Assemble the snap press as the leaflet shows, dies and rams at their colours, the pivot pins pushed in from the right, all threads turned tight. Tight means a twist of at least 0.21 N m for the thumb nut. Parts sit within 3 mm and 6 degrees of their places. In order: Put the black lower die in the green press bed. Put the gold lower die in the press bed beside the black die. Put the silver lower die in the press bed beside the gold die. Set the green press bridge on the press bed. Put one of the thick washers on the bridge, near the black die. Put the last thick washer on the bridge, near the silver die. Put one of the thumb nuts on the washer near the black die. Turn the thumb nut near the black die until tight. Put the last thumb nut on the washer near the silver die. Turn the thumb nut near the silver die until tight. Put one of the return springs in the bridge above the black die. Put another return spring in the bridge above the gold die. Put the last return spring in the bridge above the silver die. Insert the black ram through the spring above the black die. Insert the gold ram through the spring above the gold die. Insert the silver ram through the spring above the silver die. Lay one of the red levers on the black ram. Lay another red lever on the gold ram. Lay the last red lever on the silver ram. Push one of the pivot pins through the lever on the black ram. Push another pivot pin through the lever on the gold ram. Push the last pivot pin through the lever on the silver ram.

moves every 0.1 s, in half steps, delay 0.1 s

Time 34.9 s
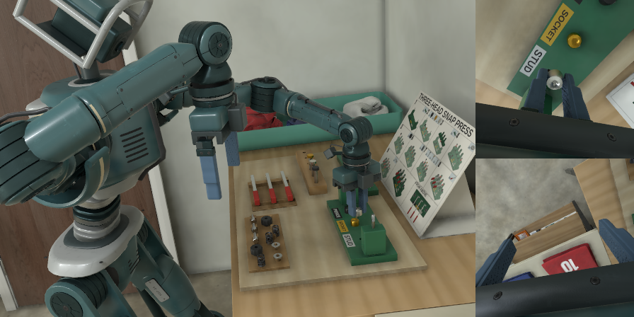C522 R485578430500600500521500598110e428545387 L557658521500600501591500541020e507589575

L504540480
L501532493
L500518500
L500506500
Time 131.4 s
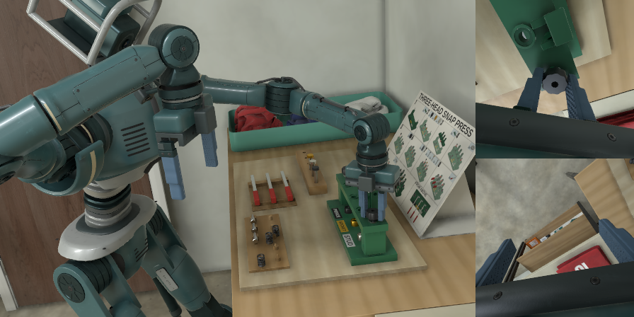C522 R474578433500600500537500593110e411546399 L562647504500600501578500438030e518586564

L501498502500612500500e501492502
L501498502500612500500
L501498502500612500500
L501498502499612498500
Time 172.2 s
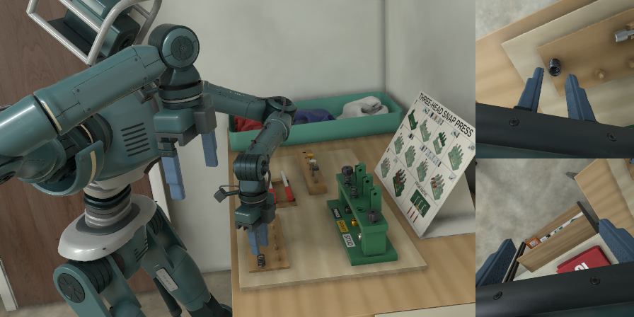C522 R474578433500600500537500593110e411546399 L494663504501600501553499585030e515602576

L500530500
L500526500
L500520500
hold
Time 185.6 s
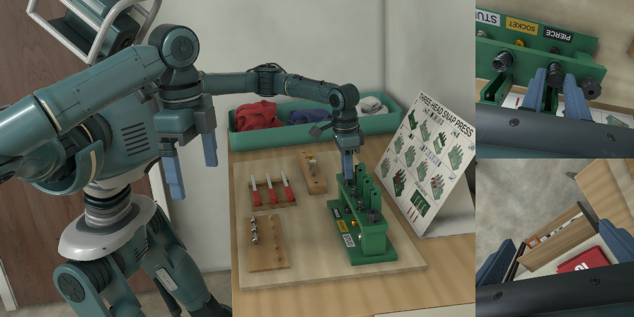C522 R474578433500600500537500593110e411546399 L556643554501600501495499600033e510587612

hold
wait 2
L500488500
L499472503
L495454522
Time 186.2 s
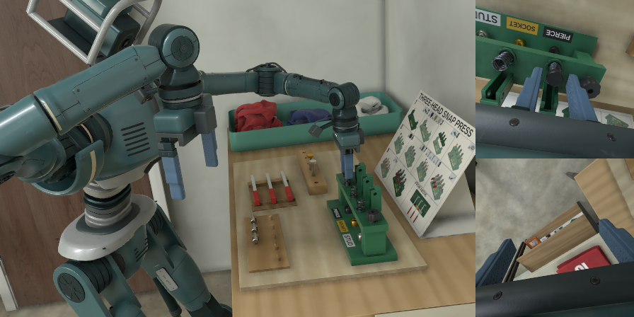C522 R474578433500600500537500593110e411546399 L556641554501600501495499600033e510586612

L488448547500500500503
L480470577
L476498601
L472512612
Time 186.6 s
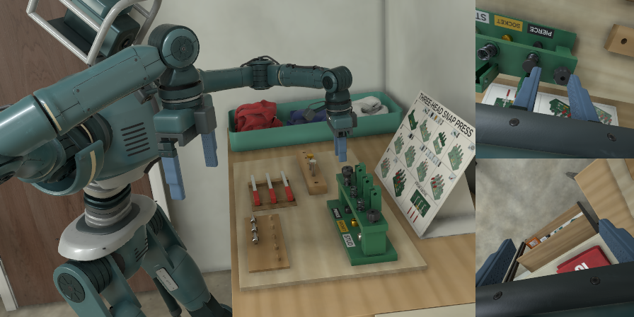C522 R474578433500600500537500593110e411546399 L553634566501600501495499600036e506583620

L472516612
L474516608
L474516608
L473516609
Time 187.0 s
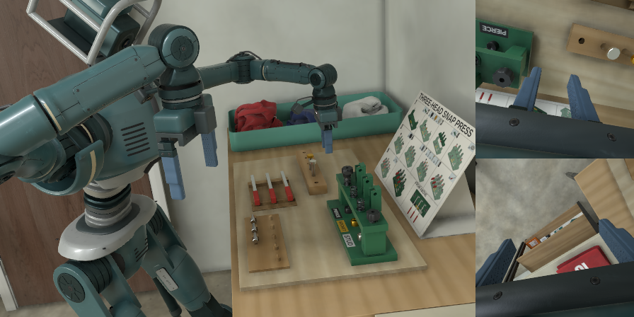C522 R474578433500600500537500593110e410546399 L546637592500600501495499600036e488580639

L473516609
L473516611
L475518604
L480530586
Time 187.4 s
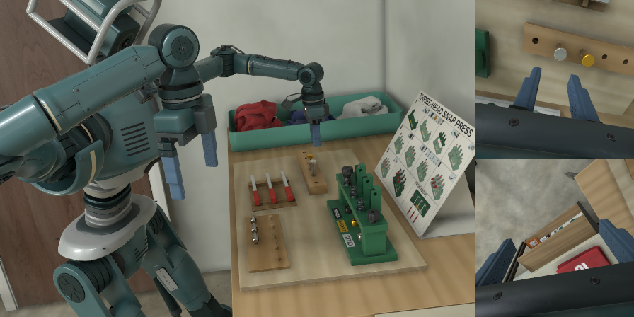C522 R474578433500600500537500593110e410546399 L541640613500600501495499600036e477576646

L485542559
L493542532
L497534512
L501518502
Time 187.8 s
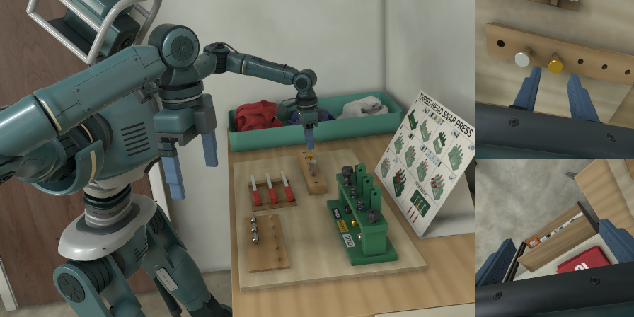C522 R474578433500600500537500593110e410546399 L538648624500600501495499600036e471573649

L500508500
hold
hold
L499506498
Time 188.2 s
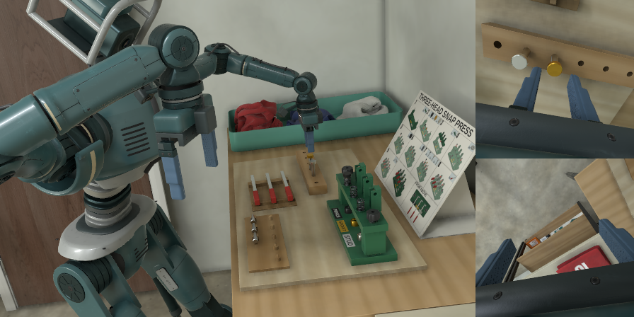C522 R474578433500600500537500593110e411546399 L538650624500600501495499600036e471573649

L499514498
L498524501
L500530500
L500526500
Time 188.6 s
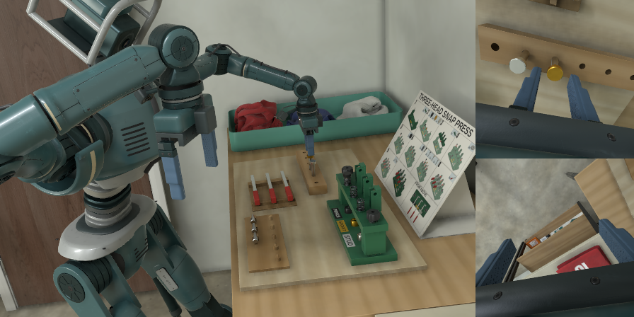C522 R474578433500600500537500593110e411546399 L538654624500600501495499600036e472574648

L500518500
hold
L500504500
L500500500500500500464
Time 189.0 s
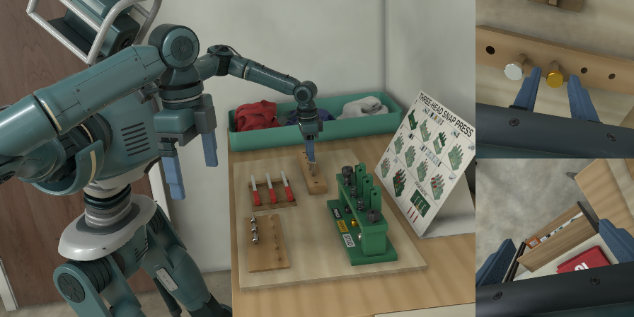C522 R474578433500600500537500593110e411546399 L538657624500600501495499600036e473574648

L500500500
hold
hold
hold
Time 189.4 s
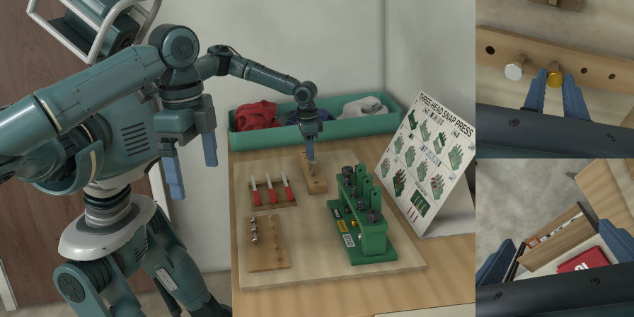C522 R474578433500600500537500593110e411546399 L538657624500600501495499600021e473575648

hold
L500486500
L500470500
L500450500
L500434500
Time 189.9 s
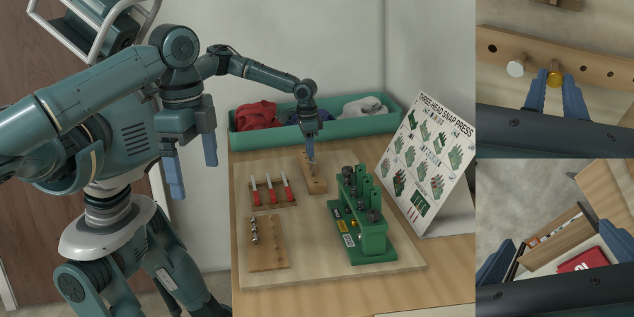C522 R474578433500600500537500593110e411546399 L538653624500600501495499600021e471573649

L501416493
L504406480
L510418449
L517442417
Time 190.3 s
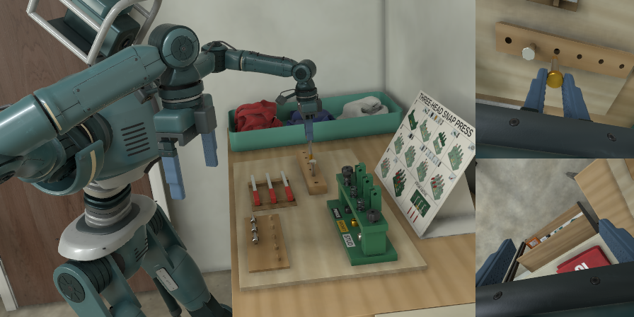C522 R474578433500600500537500593110e411546399 L539637622500600501495499600021e470572649

L522464398
L523474391
L523476391e573516458
L521476392e573508452
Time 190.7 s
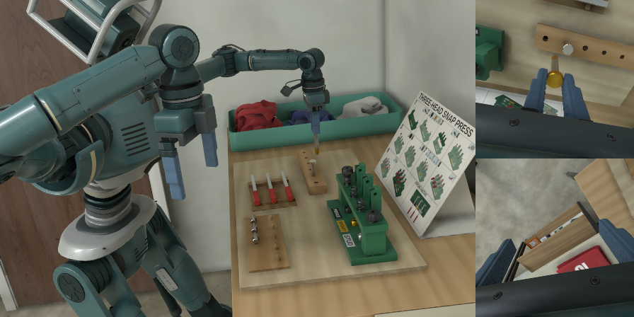C522 R474578433500600500537500593110e411546399 L543628602500600501495499600021e481576644

L523474391
L522476389
L523476391
L524476393
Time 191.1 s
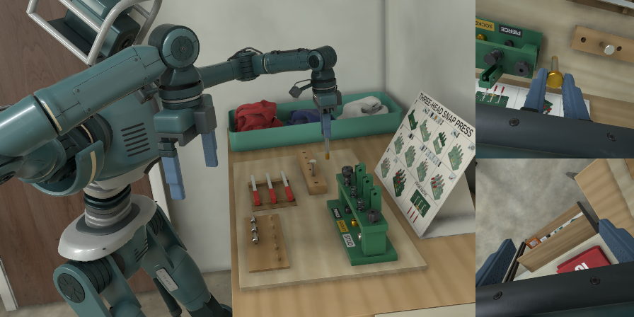C522 R474578433500600500537500593110e411546399 L548622576500600501495499600021e500579628

L521476392
L523476391
L522478393
L520484399e540488414
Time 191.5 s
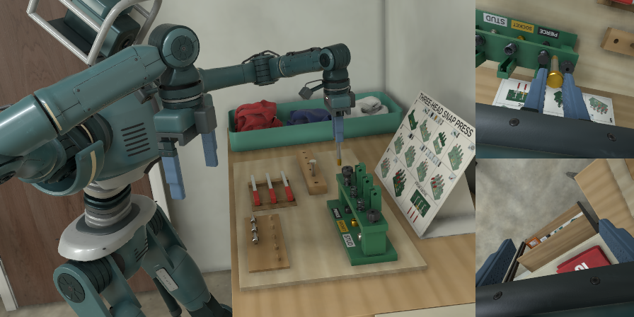C522 R474578433500600500537500593110e411546399 L553617553500600501495499600021e512579609

L517502417
L513520441498500501500
L507532468
L503530488
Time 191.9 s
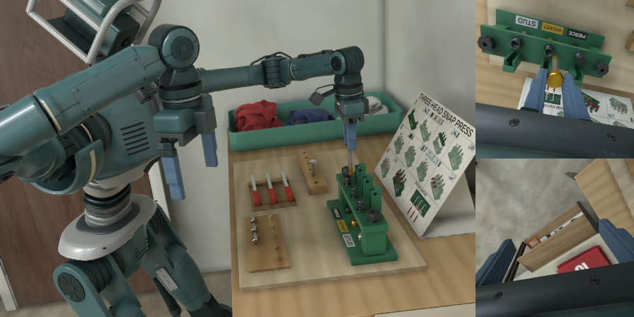C522 R474579433500600500537500593110e410545399 L556618538500600501495499600021e516578599

L501518497
hold
hold
hold
L498506501
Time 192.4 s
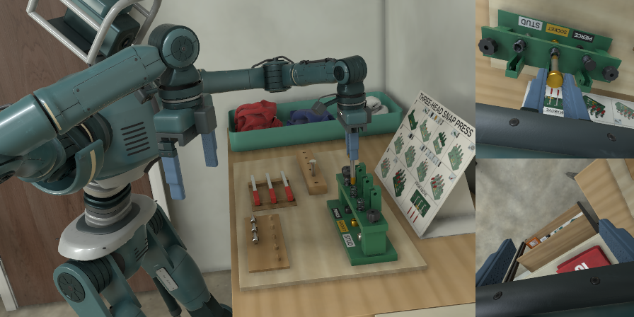C522 R474578433500600500537500593110e410545399 L557622536500600501495499600021e516580597

L498512501501500497500
L500518500
L500520500
L500530500
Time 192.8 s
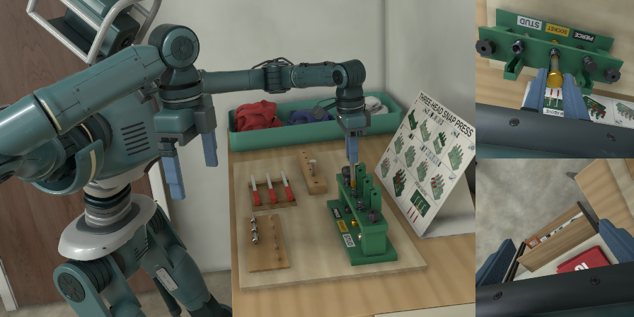C522 R474578433500600500537500593110e410545399 L557625536501600501495499600021e516582598

L500534500
L500532500
L500524500
L500526500
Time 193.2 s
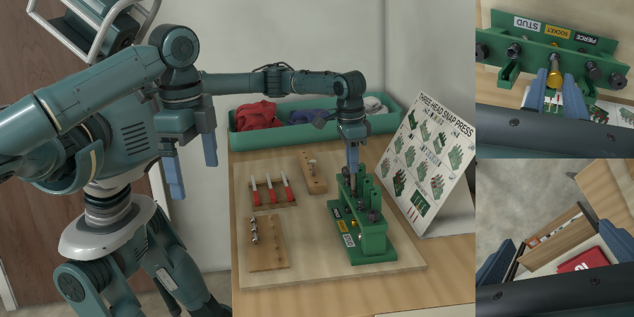C522 R474578433500600500537500593110e410545399 L557631536501600501495499600021e516584598

L500532500
L500540500
L500540500
L500534500
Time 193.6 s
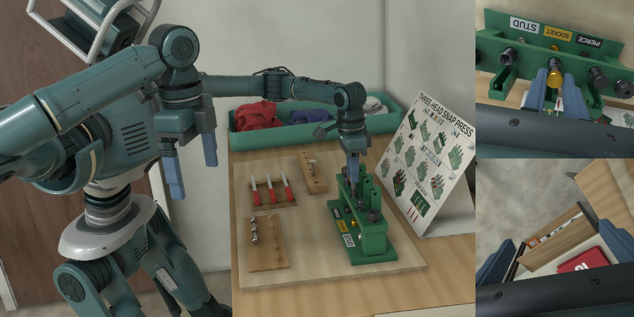C522 R474578433500600500537500593110e410545399 L557639536501600501495499600021e515587598

L500526500
hold
L500504500
hold
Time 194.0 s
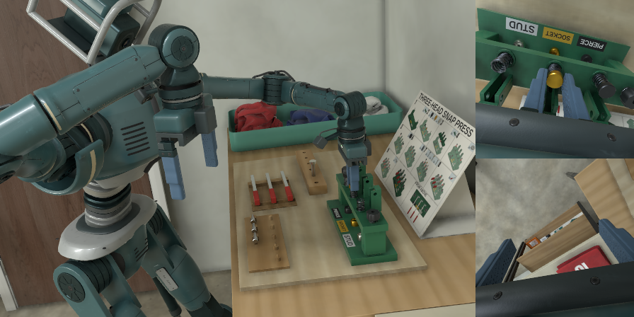C522 R474578433500600500537500593110e410545399 L557643536501600501495499600021e515590598

hold
L499500498500500500512
hold
hold
hold
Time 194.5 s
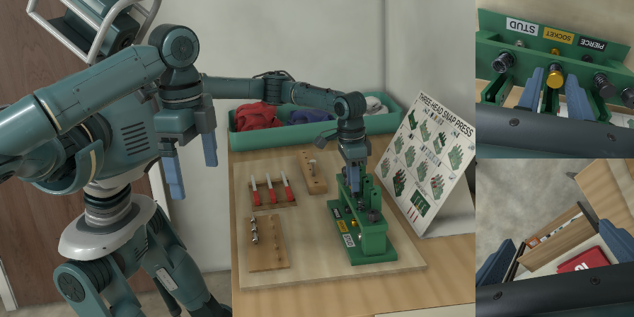C522 R474578433500600500537500593110e410545399 L557643536501600501495499600033e515590598

hold
hold
L501488502e502488504
L500474504
L495454518
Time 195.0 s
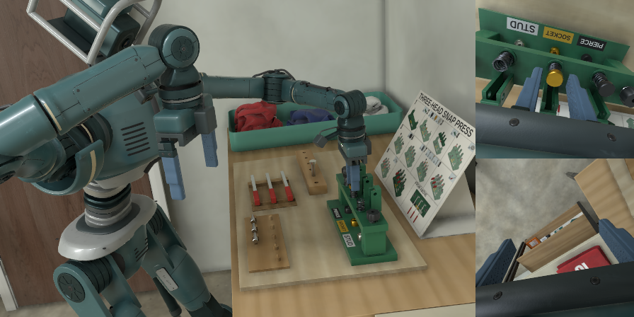C522 R474579433500600500537500593110e411546399 L557641536501600501495499600033e515588599

L491446537500500500503
L484466567
L480494591
L476512603
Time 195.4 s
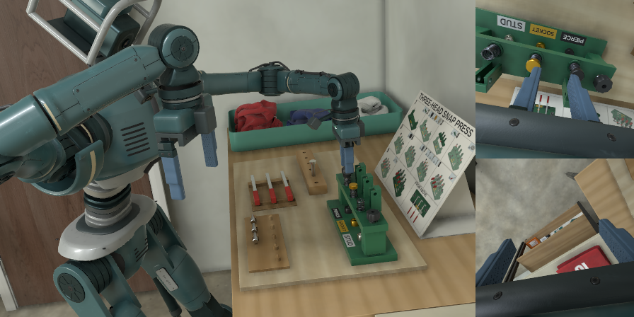C522 R474578433500600500537500593110e411546399 L554633547501600501495499600036e513585606

L475514604
L475514606
L475514606
L476514603
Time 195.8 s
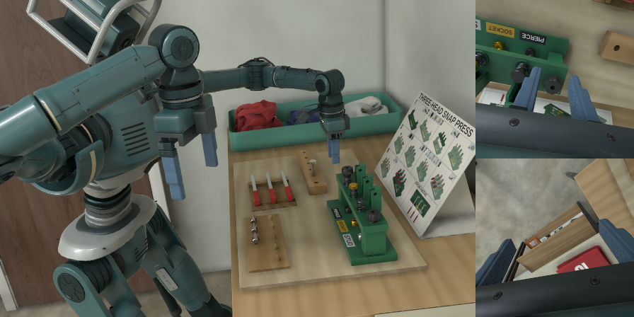C522 R474578433500600500537500593110e410546399 L549636569501600501495499600036e502584624

L476514603
L476514603
L475514606
L476514603
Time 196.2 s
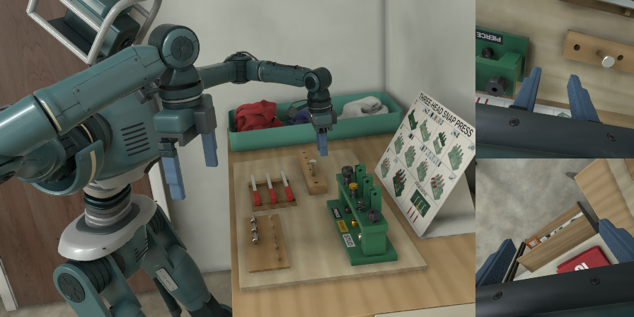C522 R474578433500600500537500593110e410546399 L544639591501600501495499600036e489581638

L478518596
L483530574
L487542550
L495542527
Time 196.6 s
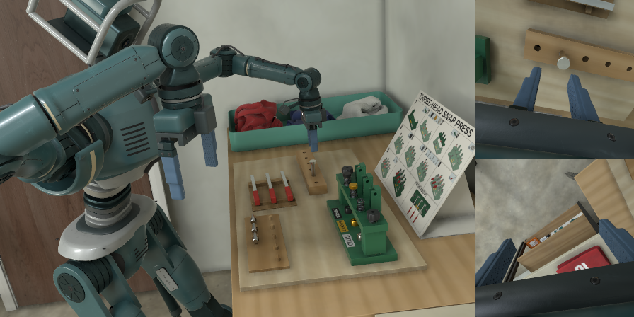C522 R473578433500600500537500593110e410546399 L539644609500600501495499600036e476576646

L499532512
L499518503
hold
hold
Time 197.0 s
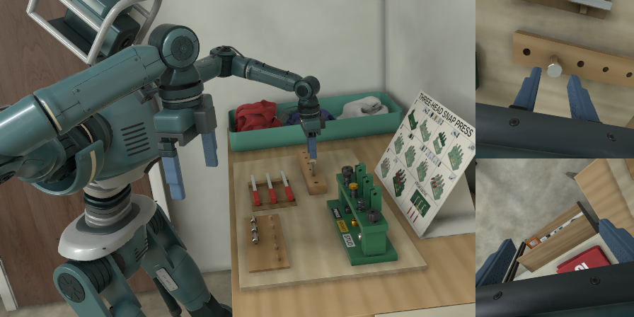C522 R474578433500600500537500593110e410546399 L539650612500600501495499600036e476576647

hold
L502506499
L502514499
L500524500
L500528500
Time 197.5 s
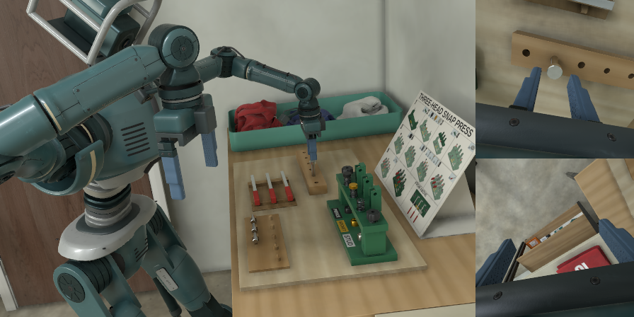C522 R474578433500600500537500593110e411546399 L539652612500600501495499600036e476576646

L500526500
L500518500
L500508500
L500502500
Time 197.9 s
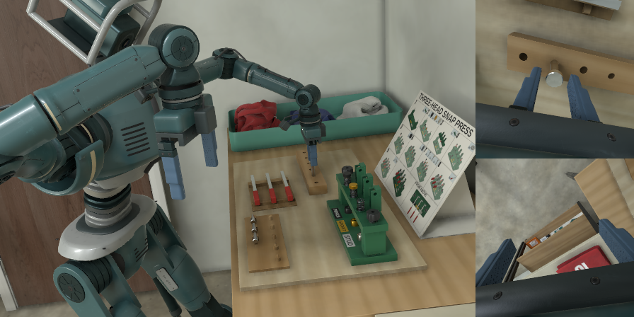C522 R474578433500600500537500593110e411546399 L539657612500600501495499600036e477577646

hold
L500500500500500500464
hold
hold
hold
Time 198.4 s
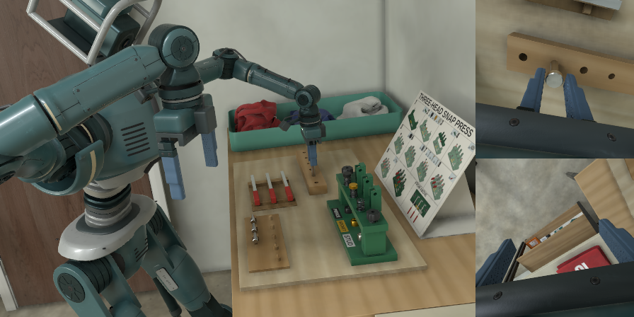C522 R474578433500600500537500593110e411546399 L539657612500600501495499600021e477577646

hold
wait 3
L500486500
L500470500
L501450497
